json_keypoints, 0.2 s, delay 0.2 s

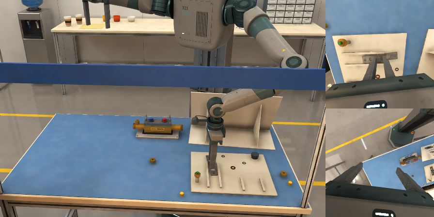R 384 -435 519, 0 0 -100, 0 100 0, 128. L 519 320 39, 0 0 -100, -81 -58 0, 23. Base. Camera 1619 788 889, -74 -49 -45, -55 83 0
{"right": {"points": [384.4, -435.4, 638.9, 384.2, -509.5, 518.9, 384.2, -361.5, 518.8]}, "left": {"points": [518.7, 319.4, 159.0, 501.8, 307.1, 38.9, 536.6, 332.2, 39.1]}, "base": [0.0, 0.0, 0.000]}

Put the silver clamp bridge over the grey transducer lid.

{"left": {"points": [519.1, 319.9, 146.5, 502.5, 307.5, 26.4, 537.4, 332.6, 26.7]}, "base": [0.0, -0.2, -0.001]}
